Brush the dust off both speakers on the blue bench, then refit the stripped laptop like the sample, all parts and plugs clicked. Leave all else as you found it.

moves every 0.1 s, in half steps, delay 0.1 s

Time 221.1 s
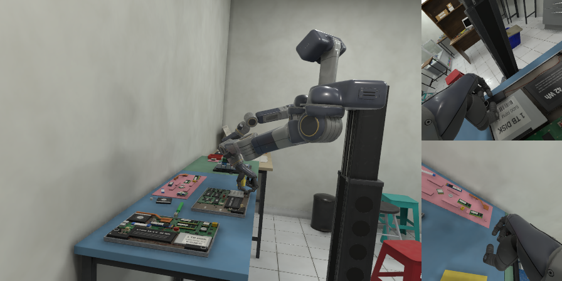C506 R527567642500600499407500538012t518528606i517566608m506543574r490541566l479539560e628494642 L549600578498599485405503530006t518468607i518440608m506455564r490458557l478458552e541538525

hold
L503502496497492499500
L504506494496486497500
L502506495498490496500
R501498497 L503504496
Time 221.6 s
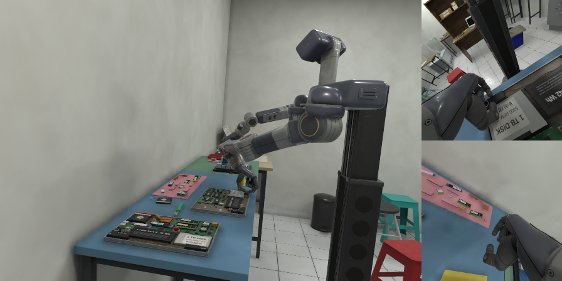C506 R527567642500600499407500538012t518528606i517566608m506543574r490541566l479539560e628494642 L550600578500599483403504525006t518468607i518440608m506455564r490458557l478458552e541539524

hold
L503500496
hold
hold
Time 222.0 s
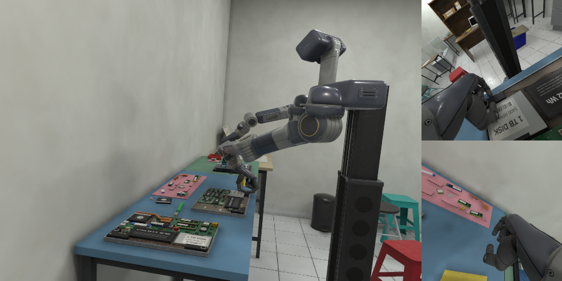C506 R527567642500600499407500538012t518528606i517566608m506543574r490541566l479539560e627494642 L550601577501599483403505523006t517468607i518439608m506455564r490458557l478458552e541539524

L501498497500496500500
L501498497500492500500
L501498497500492500500
hold
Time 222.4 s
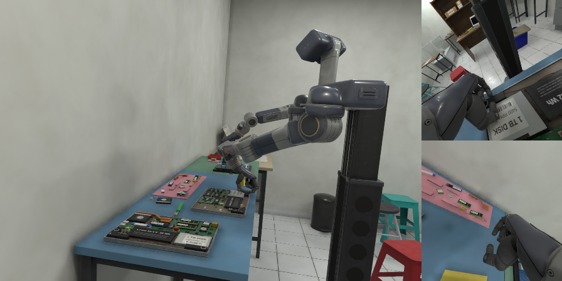C506 R527567642500600499407500538012t518528606i517566608m506543574r490541566l479539560e627494642 L550601578502599483402505520006t517468606i518439608m506455564r490458557l478458552e541540523

hold
L501498497499496498500
L501498497499494498500
L500498496500494500500
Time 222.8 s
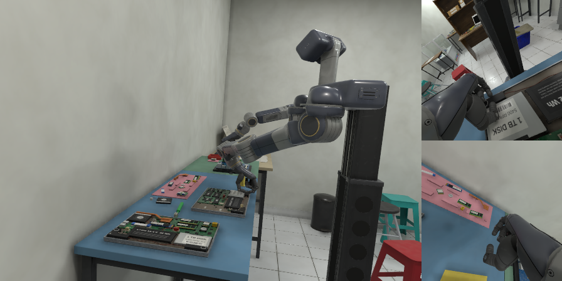C506 R527567642500600499407500538012t518528606i517566608m506543574r490541566l479539560e627494642 L549601578503598483402506517006t517468606i518439608m506455564r490458557l478458552e540540523

L502500495
L503500496
hold
hold
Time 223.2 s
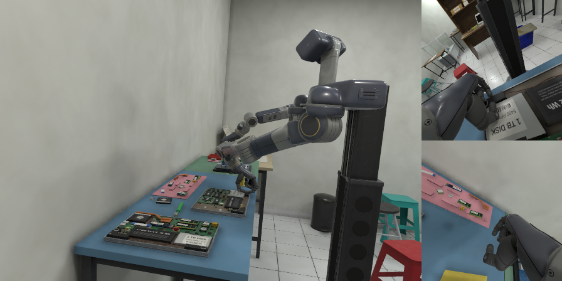C506 R527567642500600499407500538012t518528606i517566608m506543574r490541566l479539560e628494642 L549601577504598483401506515006t517468606i518439608m506455564r490458557l478458552e540541522

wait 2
L501502497
hold
L503502496
hold
